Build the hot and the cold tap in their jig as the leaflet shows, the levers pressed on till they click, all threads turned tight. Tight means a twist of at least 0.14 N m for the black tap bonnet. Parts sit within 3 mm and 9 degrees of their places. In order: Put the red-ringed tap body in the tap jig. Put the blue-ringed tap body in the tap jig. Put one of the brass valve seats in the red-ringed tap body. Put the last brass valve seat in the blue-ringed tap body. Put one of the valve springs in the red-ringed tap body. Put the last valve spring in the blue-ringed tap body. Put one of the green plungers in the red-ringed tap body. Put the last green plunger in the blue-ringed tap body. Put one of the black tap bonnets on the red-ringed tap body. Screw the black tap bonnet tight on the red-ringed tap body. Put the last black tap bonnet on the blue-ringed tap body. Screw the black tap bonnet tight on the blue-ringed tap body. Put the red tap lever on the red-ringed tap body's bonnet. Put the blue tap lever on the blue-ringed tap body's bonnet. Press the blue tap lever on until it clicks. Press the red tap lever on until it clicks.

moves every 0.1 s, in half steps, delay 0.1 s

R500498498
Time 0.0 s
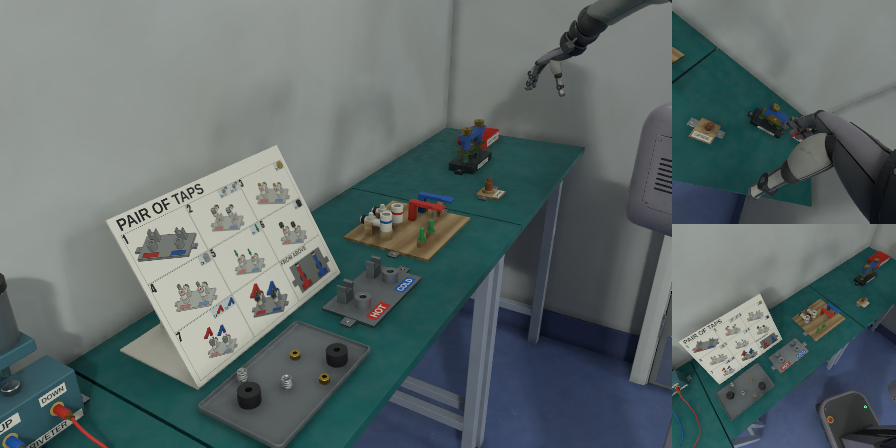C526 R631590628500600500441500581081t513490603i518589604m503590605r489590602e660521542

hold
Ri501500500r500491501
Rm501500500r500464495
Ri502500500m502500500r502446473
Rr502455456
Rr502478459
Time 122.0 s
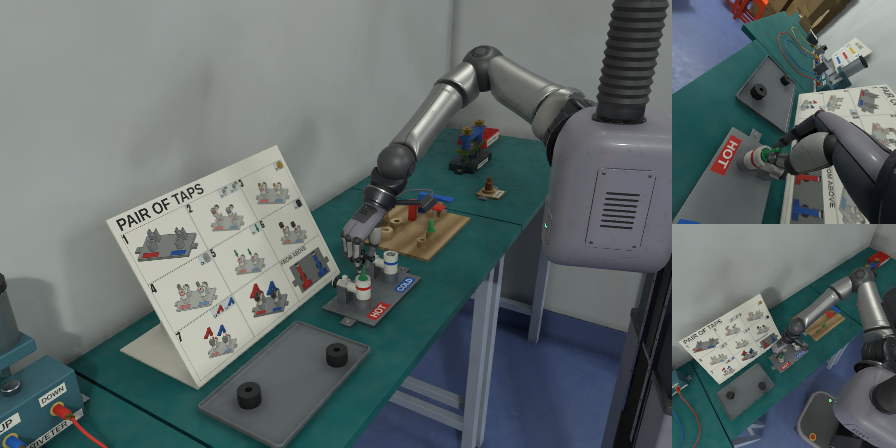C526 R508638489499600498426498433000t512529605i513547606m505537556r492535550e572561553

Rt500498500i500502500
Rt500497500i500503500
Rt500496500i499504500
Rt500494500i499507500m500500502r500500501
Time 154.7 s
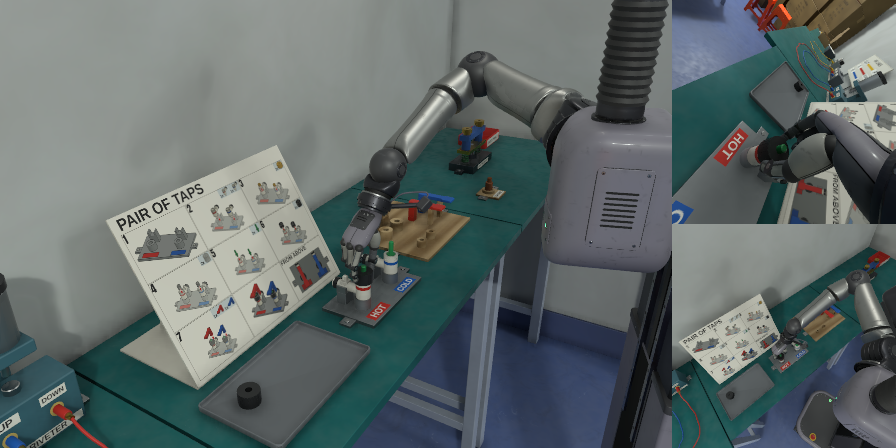C526 R508641489500600503438502421023t515515605i512562605m506538559r491535553e570564553

Rt485502500i515497500
Rt482507500i517494500
Rt487508499i511492499
Rt496510500i503491499
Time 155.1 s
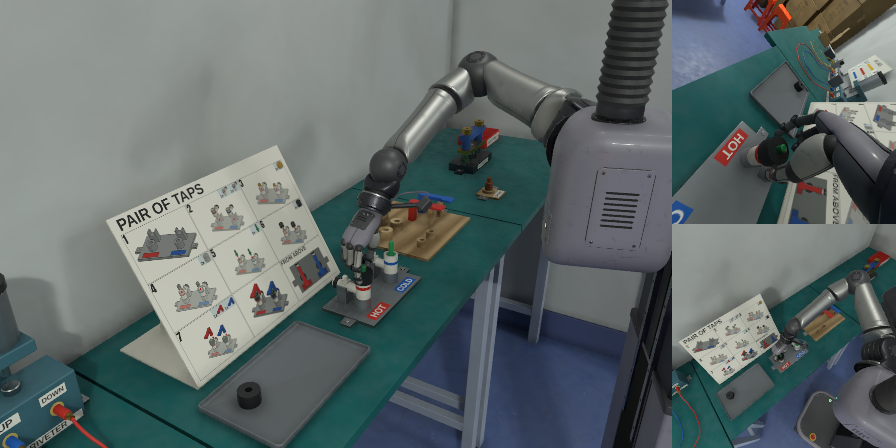C526 R508641489500600503438502421023t502514605i525562606m506538559r491535553e570564553

Rt505512500i496489498
Rt508512500i494489498
Rt509508500i494492498
Rt509506500
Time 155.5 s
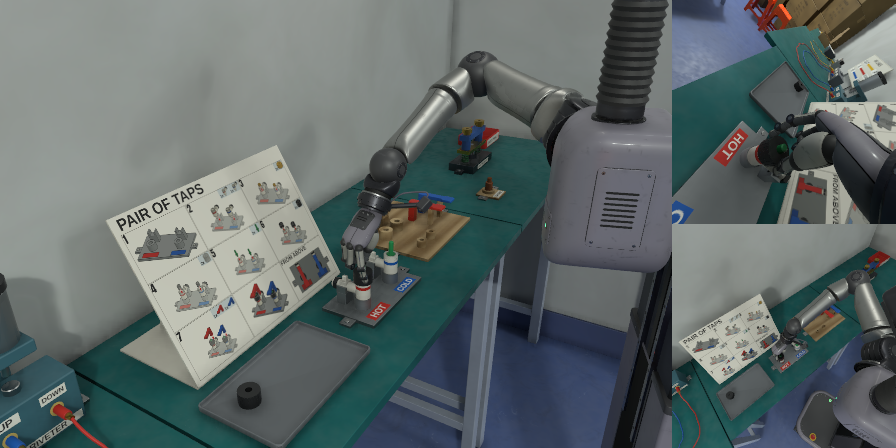C526 R508641489500600503438502421011t498523605i529554605m506538559r491535553e570564553

Rt510505500i493493498
Rt510506499i492493498
Rt511506498i491493497
Rt512507498i491493497
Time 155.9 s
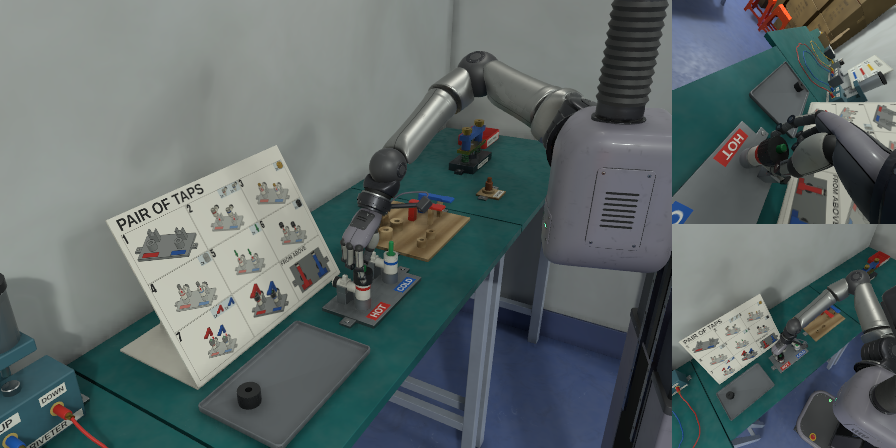C526 R508641489499600503438502421014t502521605i525557605m506538559r491535553e570564553

Rt512508498i492492497
Rt510510498i493491498
Rt508511498
Rt503499500i497501500
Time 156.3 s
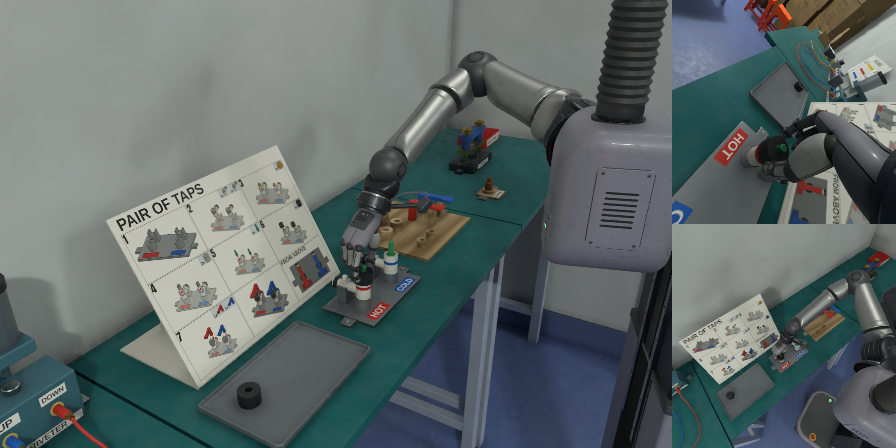C526 R508641489500600503438502421019t512517605i515560605m506538559r491535553e570564553

Rt502495500i499504500
Rt500495500i500504500
Rt494497500i505503500
Rt487501500i512499500
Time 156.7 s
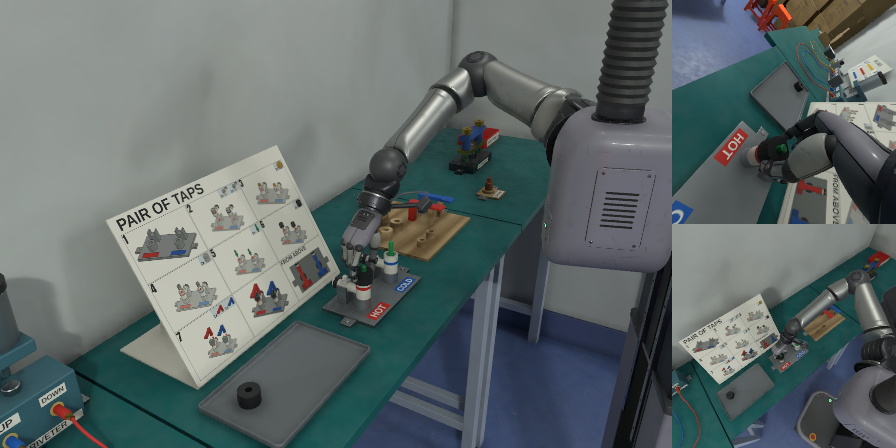C526 R508641489499600503438502421024t515514605i512563605m506538559r491535553e570564553

Rt482505500i517495500
Rt484507499i514493500
R502500498t493509499i507492499
Rt502511500i498490499
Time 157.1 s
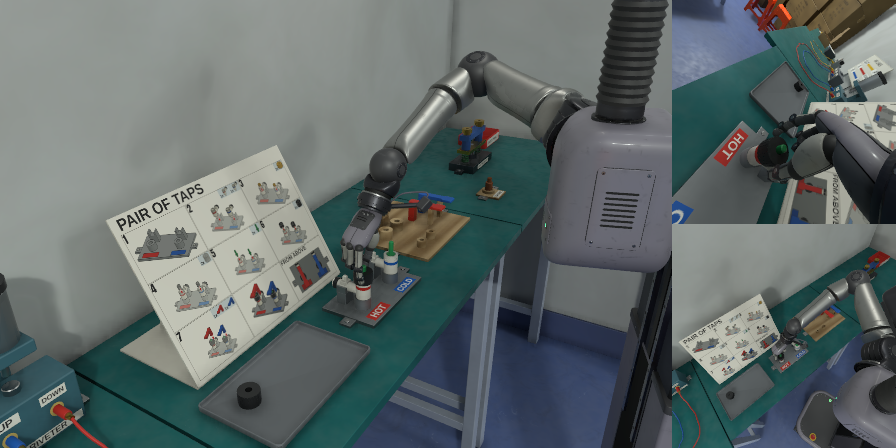C526 R508641489500600503438502421021t498516605i528560605m506538559r491535553e570564553

Rt508512500i494488498
Rt509508500
Rt509507500i494492498
Rt510506500i494493498
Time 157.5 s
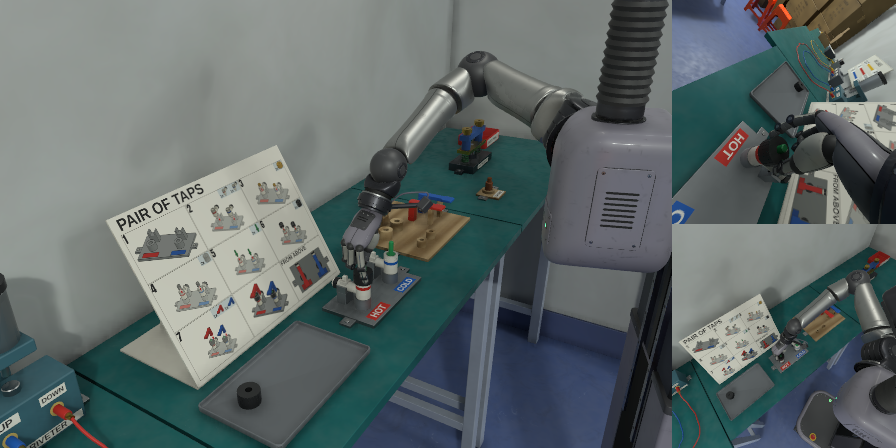C526 R508641489499600503438502421011t498523605i528554605m506538559r491535553e570564553

Rt510506499i492493497
Rt511506499i492493497
Rt512507498i491493497
Rt513508498i492492497
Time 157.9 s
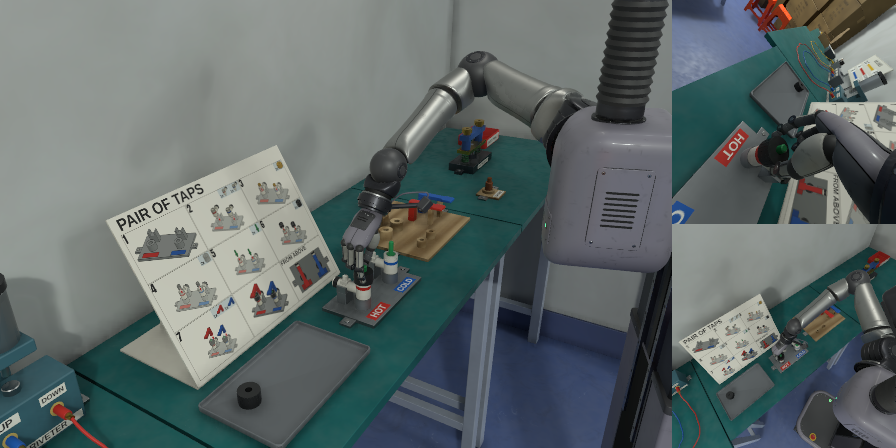C526 R508641489500600503438502421015t502520605i523557605m506538559r491535553e570564553

Rt512509498i493491498
Rt510511498i495490498
Rt505500500i496500500
Rt502497500i498502500
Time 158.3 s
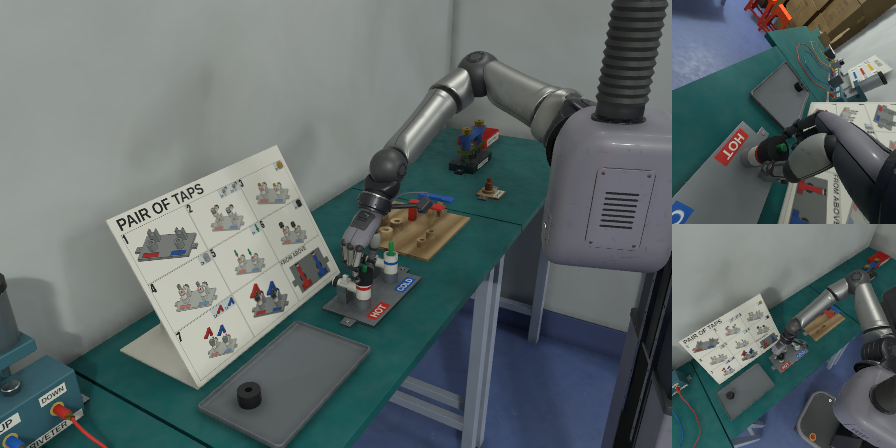C526 R508641489499600503438502421020t513517605i514560605m506538559r491535553e570564553

Rt501495500i499504500
Rt497497500i502503500
Rt490499500i509501500
Rt484504500i516496500
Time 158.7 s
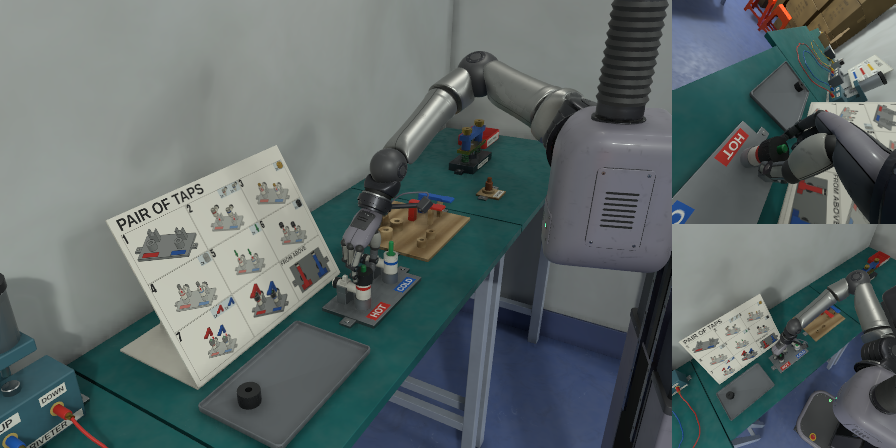C526 R508641489500600503438502421025t515513605i512564605m506538559r491535553e570564553

Rt483507500i517493500
Rt489508499i510492499
Rt498510500i501491499
Rt506512500i495489498
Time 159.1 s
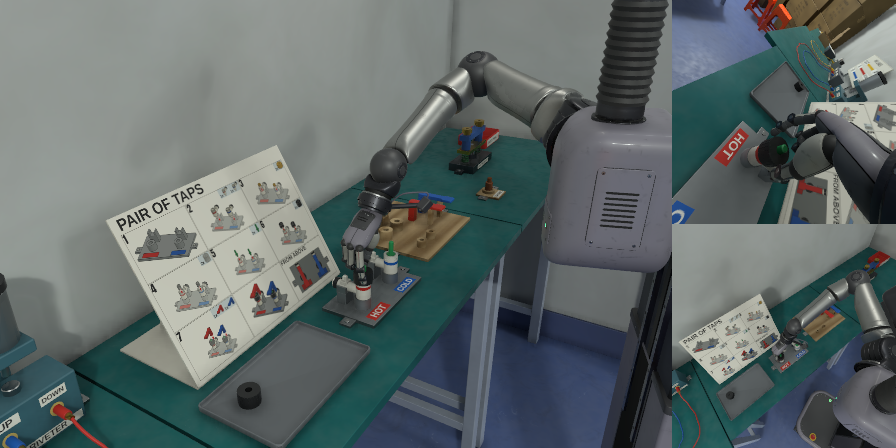C526 R508641489500600503438502421018t497518605i530558605m506538559r491535553e570564553

Rt508511500i494489498
Rt509507500i495492498
Rt509506500i494493498
Rt510505500i493494498
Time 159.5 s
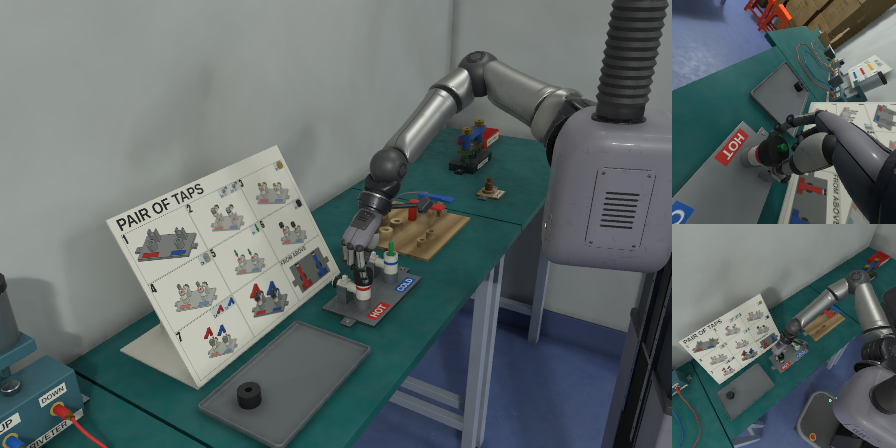C526 R508641489500600503438502421010t498523605i529554605m506538559r491535553e570564553

Rt511505499i492494498
Rt512506498i491493497
Rt512507498i491493497
Rt512509498i492492497
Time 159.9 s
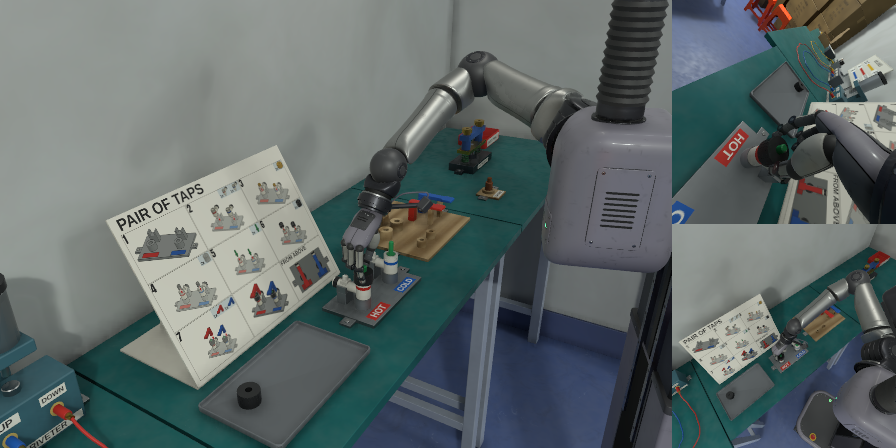C526 R508641489500600503438502421016t504519605i523558605m506538559r491535553e570564553

Rt510510498i494491498
Rt508511498
Rt503498500i497502500
Rt502495500i498504500
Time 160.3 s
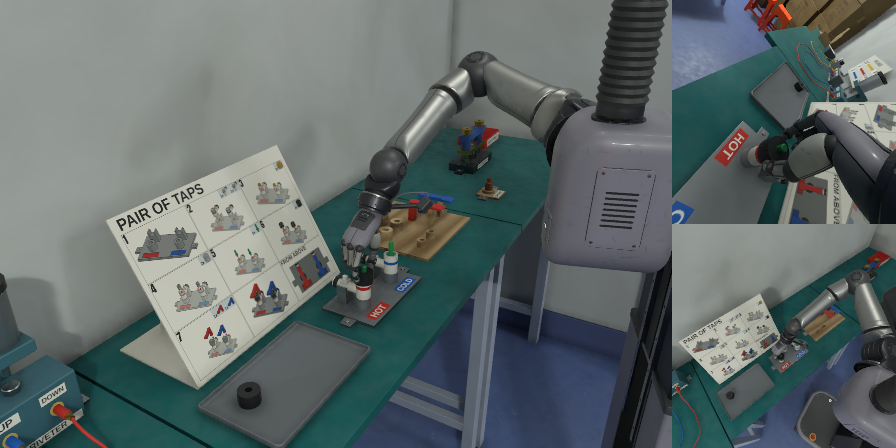C526 R508641489499600503438502421019t514517605i513561605m506538559r491535553e570564553

Rt499495500i500504500
Rt493497500i506502500
R500500498t486502500i514498500
Rt482506500i517494500
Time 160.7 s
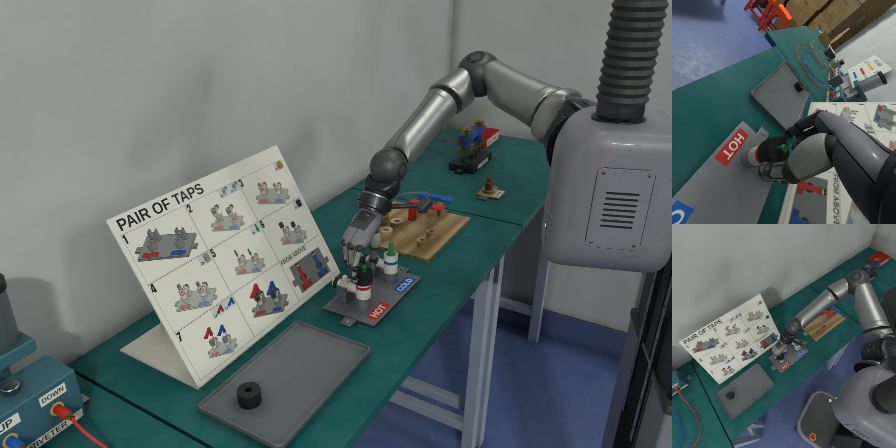C526 R508641489500600503438502421026t513513605i513564605m506538559r491535553e570564553

Rt487508500i513492500
Rt495509499i505491499
Rt503511500i497490499
Rt507512500i493489498
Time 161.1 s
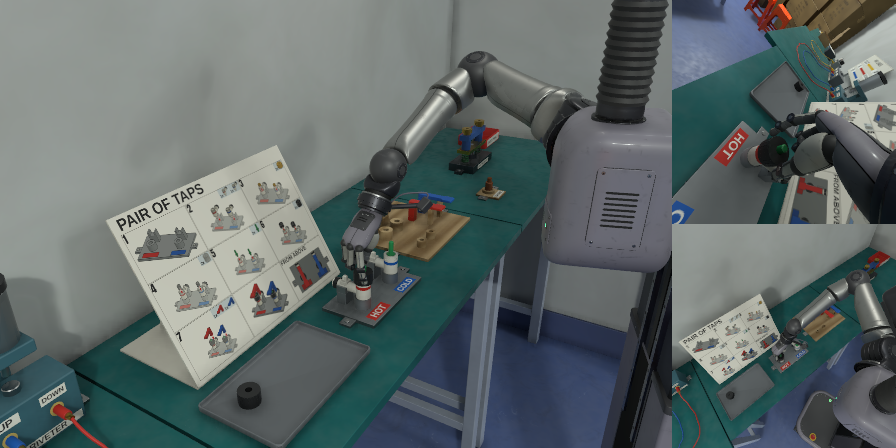C526 R508641489500600503438502421016t496519605i530557605m506538559r491535553e570564553

Rt509507500i494492498
hold
Rt510505500i494493498
Rt510505499i493493497
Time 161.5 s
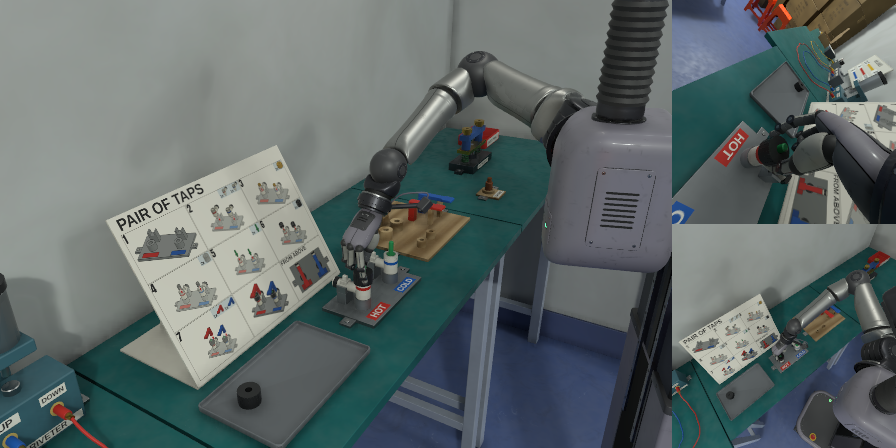C526 R508641489500600503438502421011t500523605i528555605m506538559r491535553e570564553

Rt511506498i491494497
Rt511507498i491493497
Rt511508498i491492498
Rt510509498i493491498
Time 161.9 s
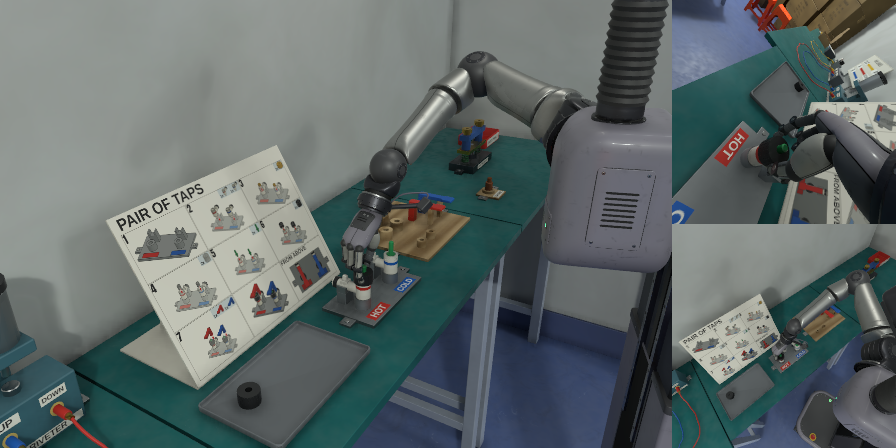C526 R508641489500600503438502421017t506519605i521559605m506538559r491535553e570564553

Rt509510498
Rt504499500i497500500
Rt502496500i498503500
Rt501495500i499504500
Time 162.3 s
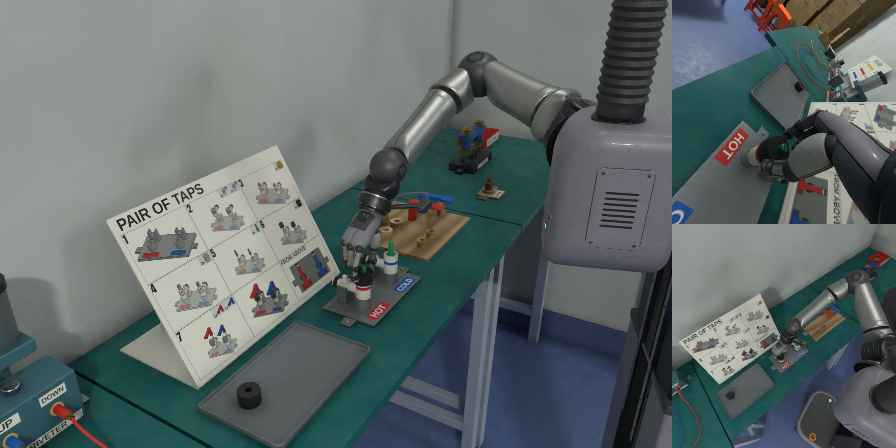C526 R508641489499600503438502421019t515517605i513561605m506538559r491535553e570564553

Rt496496500i503503500
Rt489499500i511500500
Rt482504500i516496500
Rt483508499i515493499
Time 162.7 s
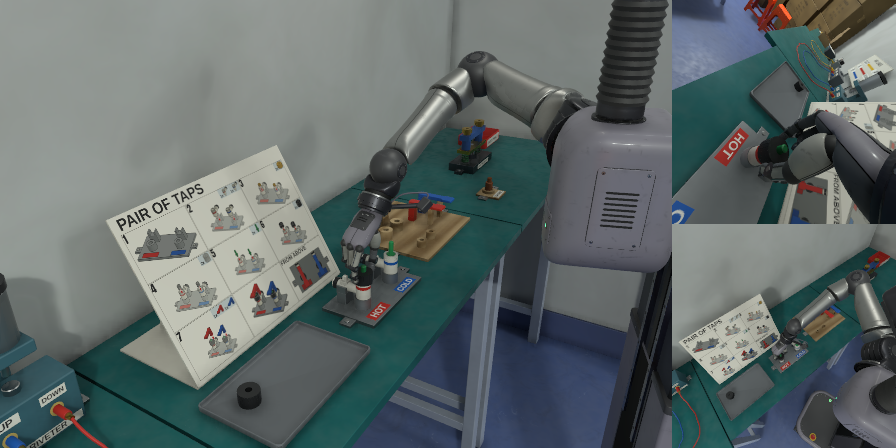C526 R508641489500600503438502421026t511513605i515564605m506538559r491535553e570564553

Rt491509499i508492499
Rt500511500i500490499
Rt507512500i495489498
Rt509508501i494491499
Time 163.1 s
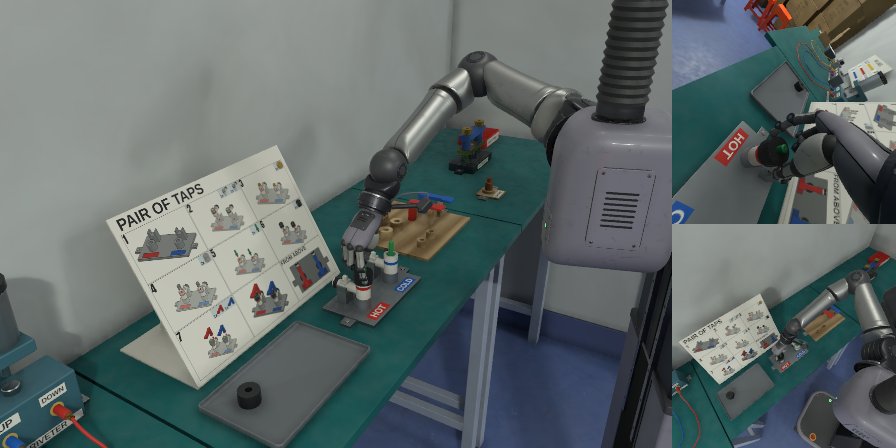C526 R508641489500600503438502421013t496521605i529555605m506538559r491535553e570564553

Rt509507500
Rt509506500i494493498
Rt510506499i493493497
Rt511506499i492493497
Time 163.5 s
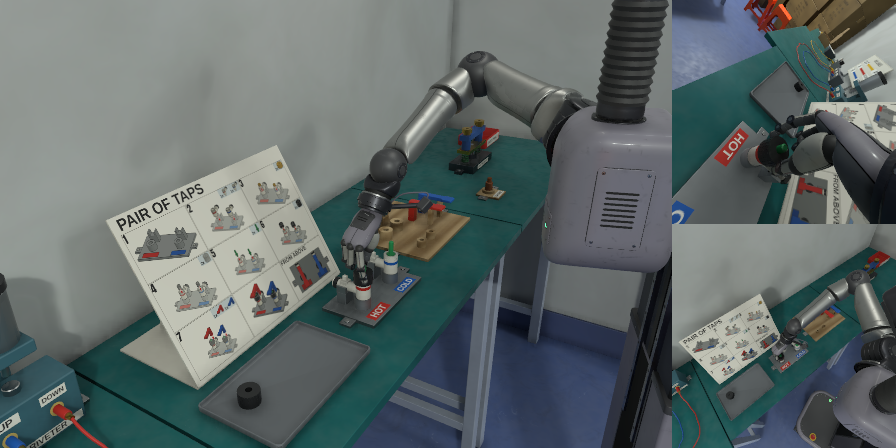C526 R508641489499600503438502421012t500522605i527555606m506538559r491535553e570564553

Rt512507498i492493497
Rt512508498i492492498
Rt511509498i492492498
Rt509510498
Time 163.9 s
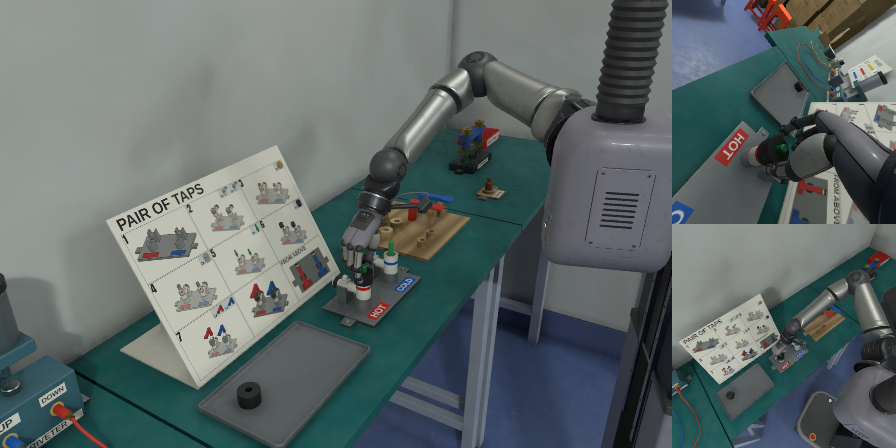C526 R508641489500600503438502421018t507518605i519559605m506538559r491535553e570564553

Rt505500500i496500500
Rt503497500i498502500
Rt501495500i498504500
Rt499496500i501503500
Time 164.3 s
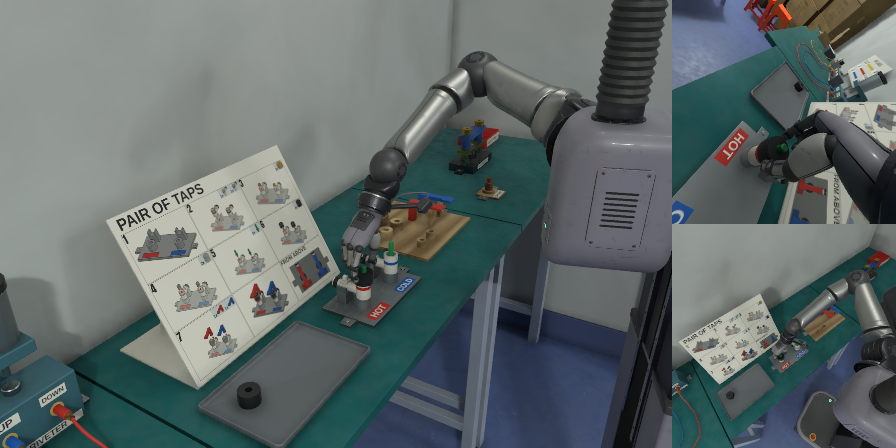C526 R508641489499600503438502421021t514516605i513561606m506538559r491535553e570564553

Rt492498500i508501500
Rt485503500i515497500
Rt482507499i517494499
Rt488508499i511493499
